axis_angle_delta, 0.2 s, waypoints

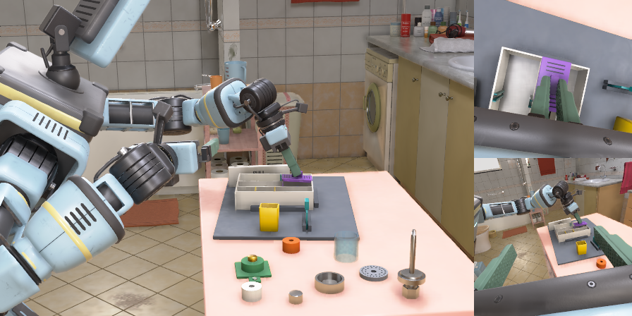R 353 -285 283, 35 93 -7, 93 -35 9, 110. L 657 133 92, 42 -15 -90, -21 -98 7, 10. Base. Camera 286 -1466 603, 13 95 -28, 99 -15 -2

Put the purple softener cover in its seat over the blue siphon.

right position: 0.0 0.0 0.0
left position: 0.0 -0.1 -0.4; rotation: -0.18 0.02 -0.98 0.4; gripper: 0.0
base: 0.0 0.0 0.0
